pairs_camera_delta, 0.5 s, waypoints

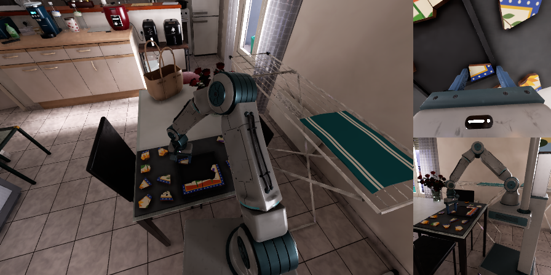R -128 121 835, -1 68 74, -100 -8 6, 66. Base. Camera 1490, 0 -68 -74

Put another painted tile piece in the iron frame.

position x=+0 y=+0 z=+1 rotation rx=+0.0 ry=+0.4 rz=+0.5 grip=-5 | base forward=+0 left=+0 turn_left=+0.0
